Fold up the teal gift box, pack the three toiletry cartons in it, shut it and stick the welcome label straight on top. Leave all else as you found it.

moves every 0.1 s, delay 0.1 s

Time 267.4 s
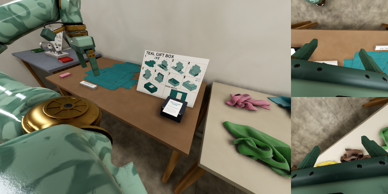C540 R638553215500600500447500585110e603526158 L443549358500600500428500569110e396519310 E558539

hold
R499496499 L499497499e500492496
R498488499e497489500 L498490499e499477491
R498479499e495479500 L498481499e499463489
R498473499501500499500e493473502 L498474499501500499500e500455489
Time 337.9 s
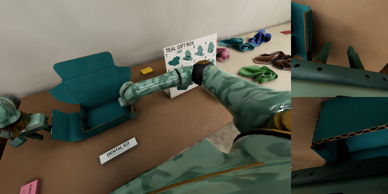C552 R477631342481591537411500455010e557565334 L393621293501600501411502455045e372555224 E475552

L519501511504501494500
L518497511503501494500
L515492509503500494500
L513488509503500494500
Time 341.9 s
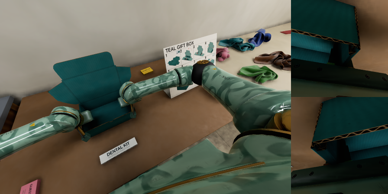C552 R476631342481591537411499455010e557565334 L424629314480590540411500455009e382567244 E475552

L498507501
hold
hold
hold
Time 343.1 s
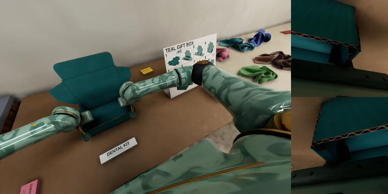C552 R476631342481591537411499455010e557565334 L423630314480590539411500455009e382567244 E475552

L496516500
hold
L496514501501500500508
hold
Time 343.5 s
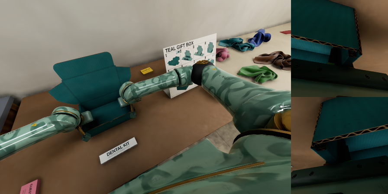C552 R476631342481591537410499455010e556565334 L423631314480590538411500455010e382567244 E475552

hold
hold
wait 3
R501517502 L496515501
R501518502 L496517501
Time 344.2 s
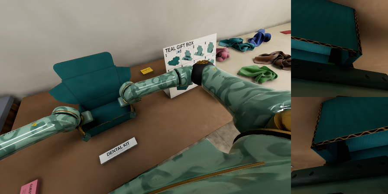C552 R476631342481591537410499455010e556565334 L423631314481590538411500455010e382567244 E475552

hold
hold
hold
hold
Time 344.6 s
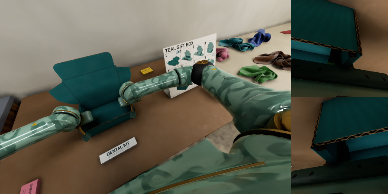C552 R476631342481591537410499455010e556566334 L423631314481591538411500455010e382568245 E475552

hold
hold
hold
hold
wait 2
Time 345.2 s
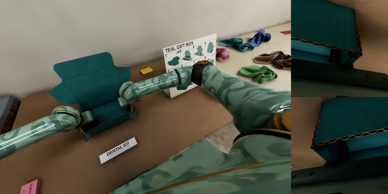C552 R476631342481591537410499455010e556565334 L423631314481591537411500455010e382568245 E475552

hold
hold
hold
hold
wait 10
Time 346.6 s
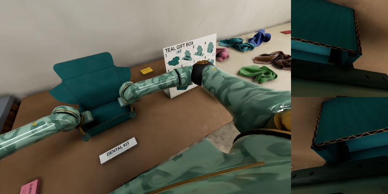C552 R476631342481591537410499455010e556565334 L423631314481591537411500455010e382567245 E475552

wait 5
R501510502504499501490 L496508502503500501490
R501503502504499501518 L496500502503500501518
R501499502 L497496502
R501495502 L497492502
R501488501 L498484500503499501500
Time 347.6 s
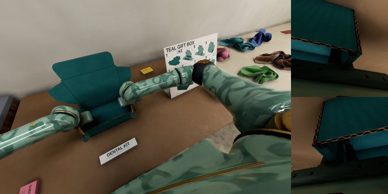C553 R477629341481591537411500455028e558565333 L424630313481591537410500455009e382567243 E475552

R501481500501500501500 L500477500
R502476497498500499500 L503474497499500498500
R503474494495500498500 L504474493495500496500
R504472493494500497500 L505473492494500496500
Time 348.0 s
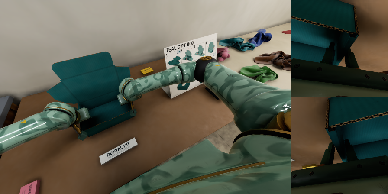C552 R477622341481591538411500455028e558561334 L424622313480590538411500455028e381563243 E475552

R504473492494500496500 L504473493494500496500
R503477493494500497500 L504477494494500497500
R505481494495500497503 L501481492494501497540
R522486494496497497500 L492487475494503498540
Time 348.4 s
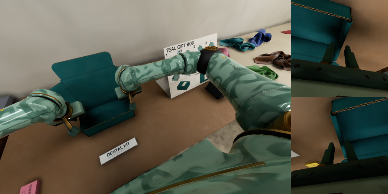C552 R479611338484594530411500455028e558553336 L425611310485594531411500455028e379556245 E475552

R540489492497493498500 L482492457493505498540
R550491490497491498500 L477496446493507498515
R552492490497491498500 L475500445493507498500
R551492490497491497500 L473504446493507498500
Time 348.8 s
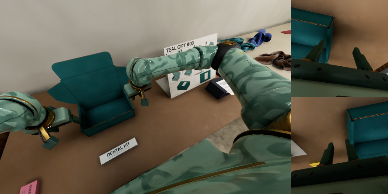C552 R492606335485596525415500448031e572549335 L419606295489597523408499461075e373551231 E475552

R551492490497491497500 L472506447492507498500
R552491490497491497500 L472508446492508498500
R553492490497492497500 L472510446492508498500
R552492490497492497500 L473511446492507498500
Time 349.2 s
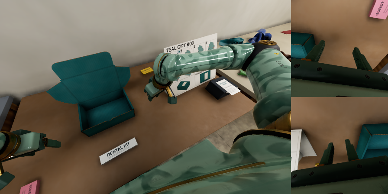C552 R514602331485597519423501437031e594546328 L407608273495599515404499471075e369547206 E475552

R552492490497491497500 L475511445492507498500
R552491490497491497500 L478509444493507498500
R549492491497492498500 L482507446493507498500
R531495494498495498500 L489504466
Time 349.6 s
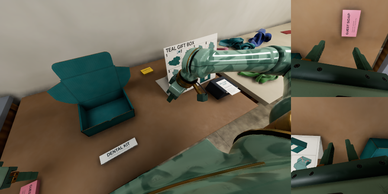C552 R535598327486598514431501428031e615542312 L397612251499600505402500481075e374541181 E475552

R512499498 L495502488
R502501501499499499500
L499501500499500500500
hold
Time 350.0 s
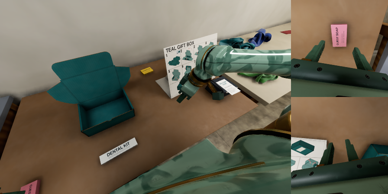C553 R543597326487598512435500424031e621541304 L394613242500600501401500485075e377537174 E475552

hold
hold
L500500501
L501500501
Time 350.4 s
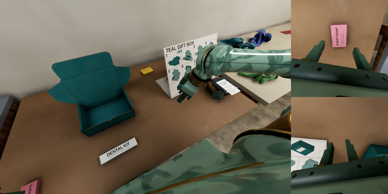C552 R543597326487598511435500424031e621541304 L394614242500600500401500485075e377537174 E475552

hold
hold
hold
L501509499500494500500
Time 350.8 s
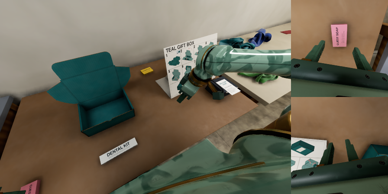C552 R543597326487598511435500424031e621541304 L394614242500600500401500485075e377538175 E475552

L501518498500487500500
L501522498500484500500
L501522498500485500500
R500500500 L501526498500490500500
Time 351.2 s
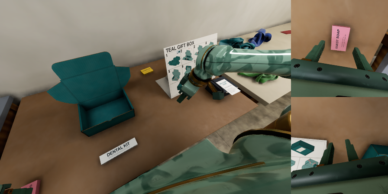C552 R543597326487598511435500424031e621541304 L394621242500600500405500468075e376539176 E475552

L501529499500494500500
L501525499
L500517499500499500469
hold
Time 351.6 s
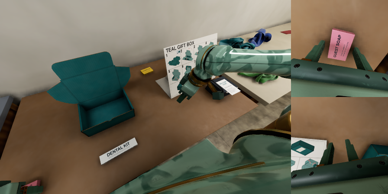C552 R543597326487598511435500424031e621541304 L395631241500600500408500460075e374542180 E475552

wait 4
L500500500500500500504
L500498500
L501490500
L502481503
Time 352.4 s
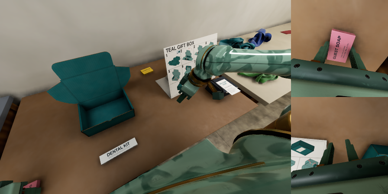C552 R543597326487598511435500424031e621541304 L395632241500600500408500460051e374543181 E475552

L509478520
L517479538
L523480549500499500500e486517547
L524480549e489513554
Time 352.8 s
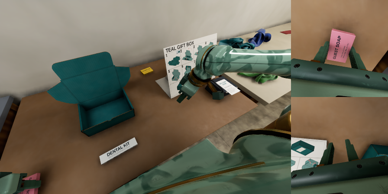C552 R543597326487598511435500424031e621541304 L398624249500600500408500460051e372544186 E475552

L525478548500499500500
L526479547
L528480547501499499500
L529481547
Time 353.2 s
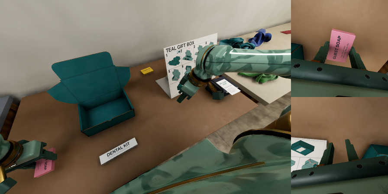C552 R543597326487598511435500424031e621541304 L409615269500600500409500459051e369549209 E475552

L530482546500499500500
L531483546500499500500
L532486546
L532490546501499499500
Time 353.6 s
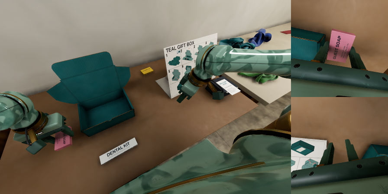C552 R543597326487598511435500424031e621541304 L421608289500600500410499457051e373548234 E475552

L532495546501498499500
L532499547
L532503548501499500500
L528507545501499500500
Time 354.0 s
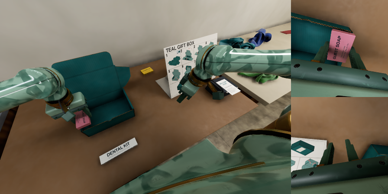C552 R543597326487598511435500424031e621541304 L435606308500600500410500456051e384547256 E475552

L517506528
hold
L499500500
hold
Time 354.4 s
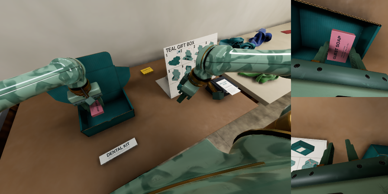C553 R543597326487598511435500424031e621541304 L442607320500600500411500455051e394548266 E475552

L500503500
L497518502
L493535503
L494545501500501500500
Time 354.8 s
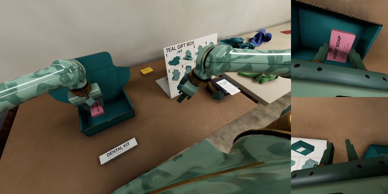C552 R543597326487598511435500424031e621541304 L442610321500600500411500455051e394550266 E475552

L498545500
L500538499
L500528499501500500514
L499515499
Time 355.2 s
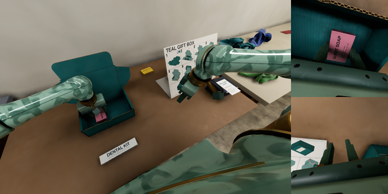C552 R543597326487598511435500424031e621541304 L441628321500600500410500456051e396561265 E475552

hold
L500501500
hold
hold
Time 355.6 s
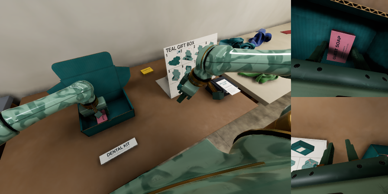C552 R543597326487598511435500424031e621541304 L441632321500600501410500456065e397563264 E475552

hold
L500499499
L500495499
L500476500
L500454500
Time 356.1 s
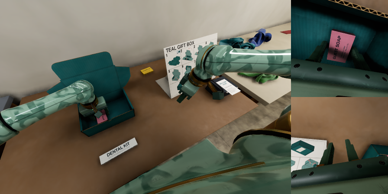C552 R543597326487598511435500424031e621541304 L441631321500600501410500455065e397563264 E475552

L500442500
L499443496499501500512e492468500
L489457481499505500500
L477473464500509500500
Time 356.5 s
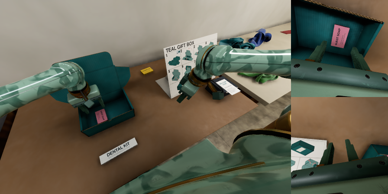C552 R543597326487598511435500424031e621541304 L440609320500600501410500456065e393551265 E475552

L470481454500512500500
L470483452499512500500
L470483452499512500500
L470483452499512500500
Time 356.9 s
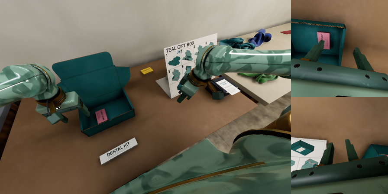C552 R543597326487598511435500424031e621541304 L428601302500600501404501471077e381546250 E475552

L470483452499512500500
L470483452499512501500
L470483452499512501500
L470483453499512501500
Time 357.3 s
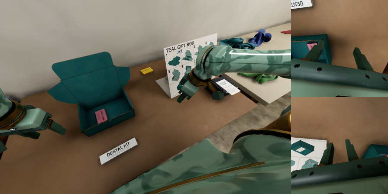C552 R543597326486598511435500424031e621541304 L415594283500600501401500488077e371542228 E475552

L470483453499512500500
L470483452499512500500
L470483452500512500500
L472484455500511501500
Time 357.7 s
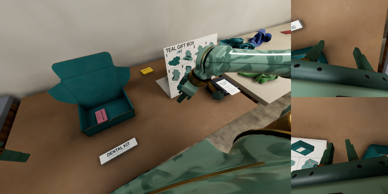C552 R543597326486598511435500424031e621541304 L403587264501600501400501505077e369539202 E475552

L482490470499507501500
hold
hold
hold
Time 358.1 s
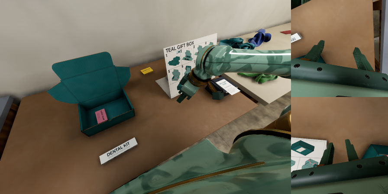C552 R543597326487598511435500424031e621541304 L397584254500600501401500513077e372538185 E475552

B500499499
B500494493
B500485483
B500474470
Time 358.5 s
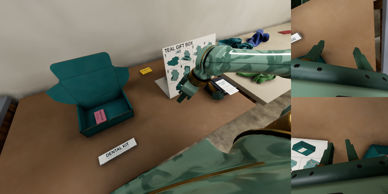C552 R543597326487598512435500424031e621541305 L397584254500600501401500513077e373538185 E475552

B499463458
B499455448
B499449441
B498445437
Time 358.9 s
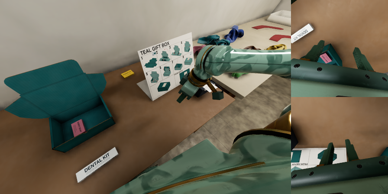C552 R543597326487598511435500424031e617541305 L397584254500600500401500513077e371538182 E475552

B498443435
L501499499 B498444436
B498448441
B499454448
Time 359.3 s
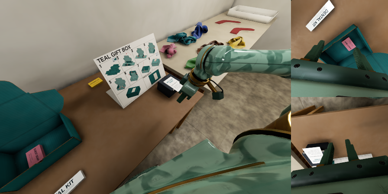C553 R543597326486598511435500424031e616541305 L396584254500600500401500513077e370538181 E475552

B500462457
B500472468
B500483481
B501493492
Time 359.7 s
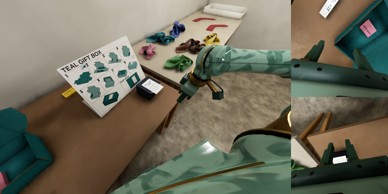C553 R543597326486598511435500424031e619541304 L396584254500600500401500513077e371538184 E475552

B503496493
B508493487
B513488479
B518483472
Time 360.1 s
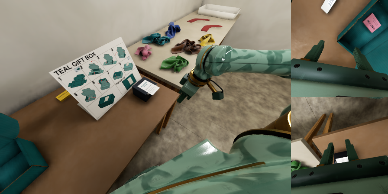C552 R543597326487598512435500424031e621541305 L397584254500600501401500513077e373538184 E475552

B522480466
B525476460
B527473455
B529471451
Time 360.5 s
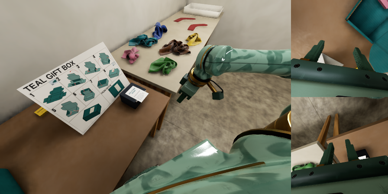C552 R543597326487598511435500424031e620541304 L397584254500600500401500513077e373538182 E475552

B531470449
B531469449
B530470450
B529471452
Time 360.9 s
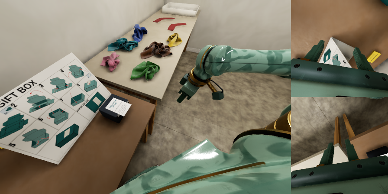C553 R543597326487598511435500424031e619541304 L397584254500600500401500513077e372538181 E475552

B527473456
B525476461
B521480466
B517484472
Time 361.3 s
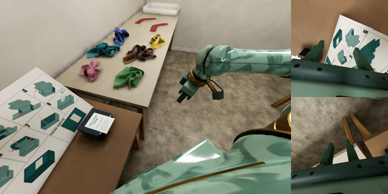C553 R543597326487598511435500424031e620541304 L396584254500600500401500513077e372538182 E475552

B512489480
B507494489
hold
hold
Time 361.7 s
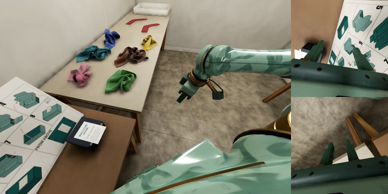C553 R543597326486598511435500424031e621541304 L396584254500600500401500513077e372538185 E475552

hold
hold
L501484518
L499468534
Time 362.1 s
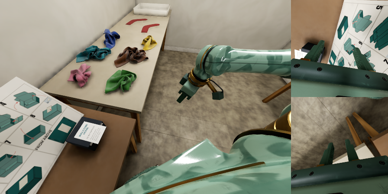C552 R543597326487598511435500424031e621541304 L396583254500600500401500513077e372538186 E475552

L493459541
L484460538
L471462530
L460466521
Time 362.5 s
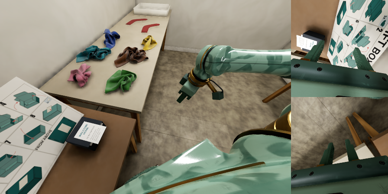C552 R543597326487598511435500424031e621541304 L392567270500600500401500513077e369535203 E475552

Re500500500 L451473510e501487505
L446481502e500489497
L443490493e500495491
L443498486e500501490
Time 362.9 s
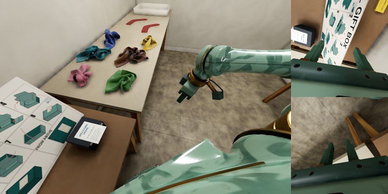C552 R543597326487598511435500424031e621541304 L372558274500600500401500513077e369530207 E475552

L443506481
L445512478
L448517475
L451522473
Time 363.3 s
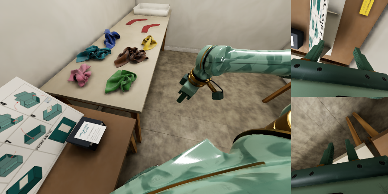C552 R543597326487598511435500424031e621541304 L349561267501600500401501513077e369531203 E475552

L455527471
L458532471
L463536470
L467540470
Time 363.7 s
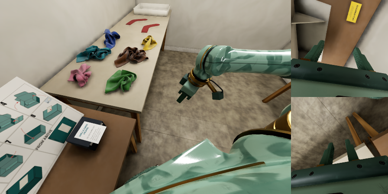C552 R543597326487598511435500424031e621541304 L331573256501600500401501513077e370536199 E475552

L472543470
L476546471
L482549473
L486551474500499502500
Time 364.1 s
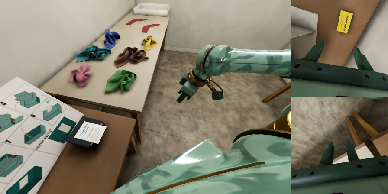C552 R543597326487598511435500424031e621541304 L320591245501600500401501513077e370540194 E475552

L491552475
L495550477
L498532485
hold
